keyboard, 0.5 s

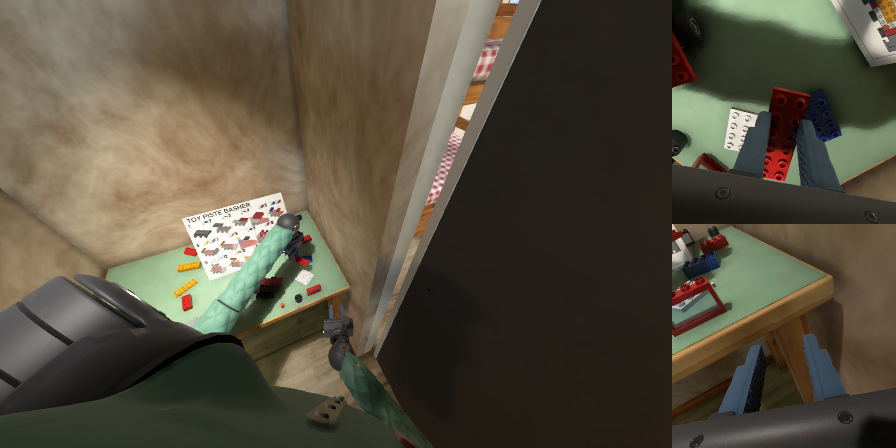R 3 919 410, -8 33 94, 100 5 6, 35. L -183 825 608, 0 100 1, 46 -1 89, 25. Base. Head 25 45. Camera 912, 0 71 70, 100 0 0

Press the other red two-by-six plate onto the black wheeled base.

L> a78 r4 s91 q21 x24
